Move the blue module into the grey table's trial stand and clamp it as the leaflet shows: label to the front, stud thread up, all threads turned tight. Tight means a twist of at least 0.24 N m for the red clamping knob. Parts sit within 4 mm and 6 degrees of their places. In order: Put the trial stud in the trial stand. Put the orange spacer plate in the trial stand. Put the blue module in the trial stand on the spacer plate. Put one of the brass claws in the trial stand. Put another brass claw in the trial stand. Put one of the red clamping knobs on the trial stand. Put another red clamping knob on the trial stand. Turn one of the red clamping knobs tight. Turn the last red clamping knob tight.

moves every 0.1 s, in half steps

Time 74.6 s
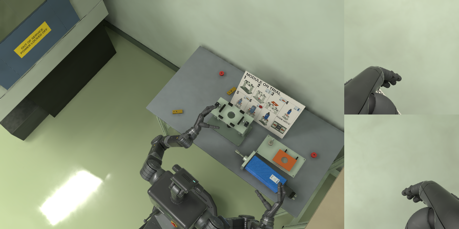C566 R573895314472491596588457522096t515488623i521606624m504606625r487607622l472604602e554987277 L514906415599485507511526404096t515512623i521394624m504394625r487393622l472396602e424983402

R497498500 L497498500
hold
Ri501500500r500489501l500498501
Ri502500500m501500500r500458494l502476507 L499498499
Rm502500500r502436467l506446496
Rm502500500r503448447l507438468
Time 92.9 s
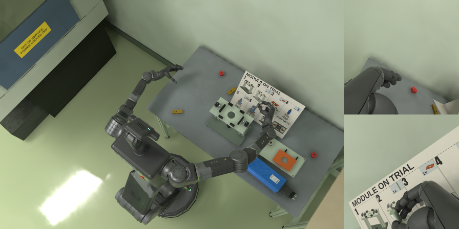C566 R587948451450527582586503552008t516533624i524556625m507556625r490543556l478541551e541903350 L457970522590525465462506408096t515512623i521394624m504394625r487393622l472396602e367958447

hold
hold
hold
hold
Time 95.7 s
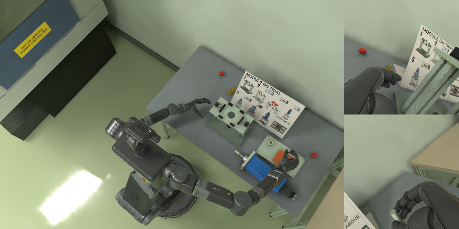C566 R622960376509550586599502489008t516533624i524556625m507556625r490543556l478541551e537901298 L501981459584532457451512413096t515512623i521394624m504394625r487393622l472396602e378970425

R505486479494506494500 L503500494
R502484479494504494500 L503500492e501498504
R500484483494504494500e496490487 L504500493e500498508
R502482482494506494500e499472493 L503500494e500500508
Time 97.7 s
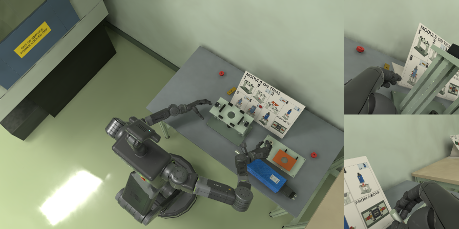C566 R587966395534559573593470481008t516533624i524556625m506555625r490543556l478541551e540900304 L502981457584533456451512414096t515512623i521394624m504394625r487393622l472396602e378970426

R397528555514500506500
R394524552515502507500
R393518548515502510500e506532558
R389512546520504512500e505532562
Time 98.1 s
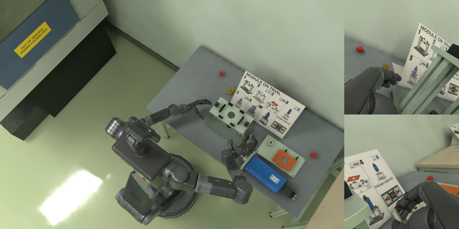C566 R567972405532553579594477477008t516533624i524557626m506556625r490543556l478541551e541907314 L502981457584533456451512414096t515512623i521394624m504394625r487393622l472396602e378970426

R388504545521506513500
R388500539522508515500
R391494536522510517500t501513496i498491497
R399490534522510517500e481564541
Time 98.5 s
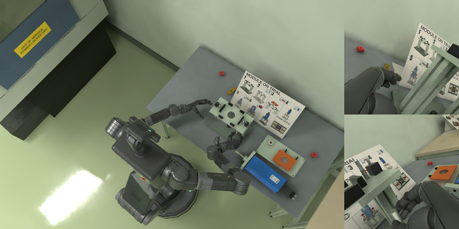C566 R546972414532544584595490469008t516533624i524557626m506556625r490543556l478541551e541915326 L502981457584533456451512414096t515512623i521394624m504394625r487393622l472396602e378970426

R424488540518508513500e478564532
R453492543511506509500e476558526
R486494552507504504500e481540527
R508498557e484532524
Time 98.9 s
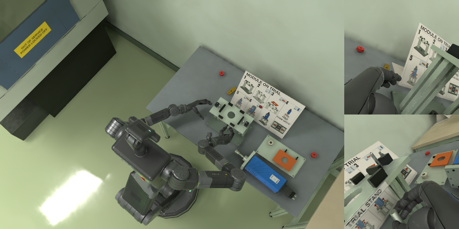C566 R536970422533538586593500464008t515533624i524556626m506556625r490543556l478541551e536926332 L502981457584533456451512414096t515512623i521394624m504394625r487393622l472396602e378969426

R519502557e485528522
R519502554e486526520
R513500543e487522515
R509498530e490518510
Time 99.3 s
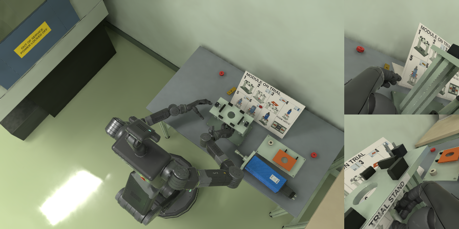C566 R540971432533538586593500464008t515533624i524556626m506556625r490543556l478541551e534931336 L502981457584533456451512414096t515512623i521394624m504394625r487393622l472396602e378969426

hold
R501496504
hold
hold
R497498500499500499500
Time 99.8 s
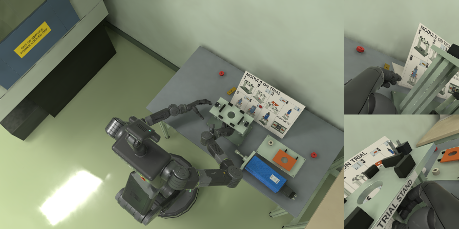C566 R541971434533538586593500464008t515533624i524556626m506556625r490543556l478541551e533932336 L502981457584533456451512414096t515512623i521394624m504394625r487393622l472396602e378970426

R497500500494500497500e496508499
R496500501490500496500e493512498
R494502500487500496500
R496502501489500494500e493512501
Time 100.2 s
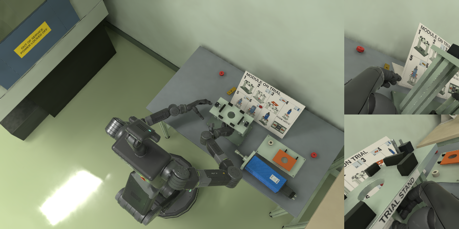C566 R540972434534542584593496464008t515533624i524556626m506556625r490543556l478541551e532934337 L502981457584533456451512414096t515512623i521394624m504394625r487393622l472396602e378970426

R496506501492500497500
R497510500496500499500e489520494
R499510499e487518493
R499510499e487520490
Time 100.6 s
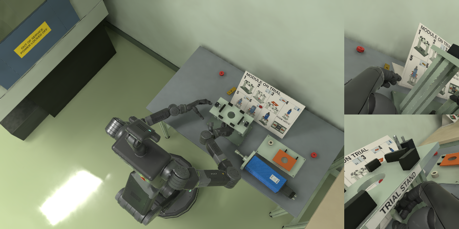C566 R540974434534545582593493465008t515533624i524556626m506556625r490543556l478541551e530937336 L502981457584533456451512414096t515512623i521394624m504394625r487393622l472396602e378970426

R499506499e492514494
Re494510497
hold
hold
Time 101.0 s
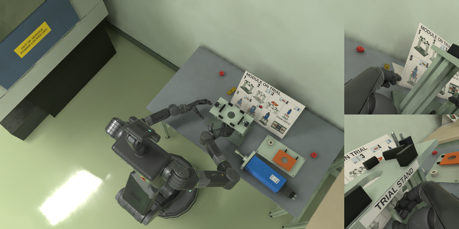C566 R540975434534545583593493465008t515533624i524556626m506556625r490543556l478541551e529939335 L502981457584533456451512414096t515512623i521394624m504394625r487393622l472396602e378970426

hold
R497506500
R497514500e489516497
R497522500e483522494
R499520499e485522493
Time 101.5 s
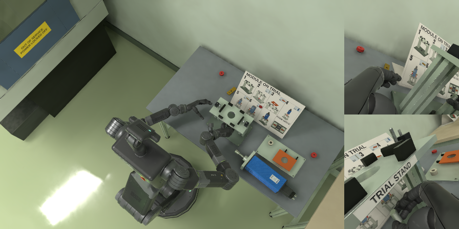C566 R540978434534545583593493465008t515533624i524556626m506556625r490543556l478541551e527941335 L502981457584533456451512414096t515512623i521394624m504394625r487393622l472396602e378970426

Re490512496
R500502500
hold
hold
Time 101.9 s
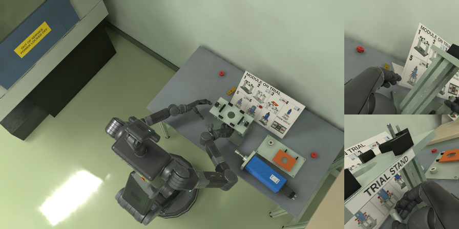C566 R540979434534544583593493465008t516533624i524556626m506556625r490543556l478541551e526943334 L502981457584533456451512414096t515512623i521394624m504394625r487393622l472396602e378969426

hold
R499500499t500507498i499495498m500498499 L490498496503498503500
Rt499500500i500499500m500499500 L480496491506496506500
Rt500499500i500501500m500501500 L465494484508496511500
Rt500499500i500502500m500502500 L454490481512494519500e475516443
